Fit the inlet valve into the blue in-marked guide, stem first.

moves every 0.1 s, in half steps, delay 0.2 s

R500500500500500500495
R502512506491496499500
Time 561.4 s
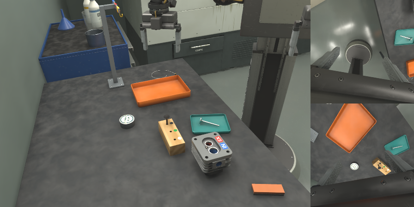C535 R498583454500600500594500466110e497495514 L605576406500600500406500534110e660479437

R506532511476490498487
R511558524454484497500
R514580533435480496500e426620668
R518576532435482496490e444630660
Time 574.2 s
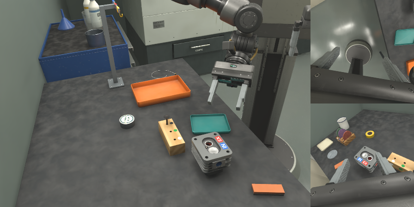C535 R539599385461549422411501546067e517531458 L605576406500600500406500534110e660479437

hold
hold
hold
hold
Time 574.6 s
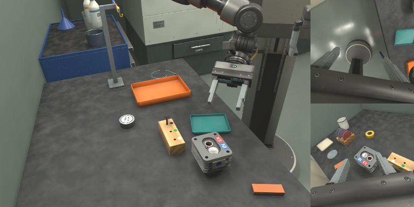C535 R539599385461549422411501546067e518531458 L605576406500600500406500534110e660479437

hold
hold
hold
hold
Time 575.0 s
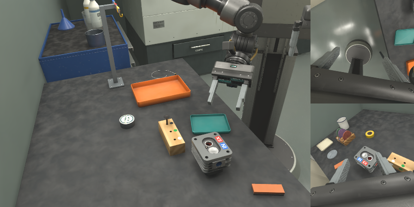C535 R539599385461549422411501546067e518531458 L605576406500600500406500534110e660479437

hold
hold
hold
hold
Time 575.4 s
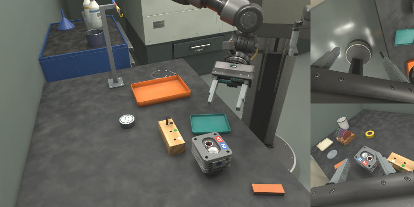C535 R539599385461549422411501546067e518531458 L605576406500600500406500534110e660479437

done
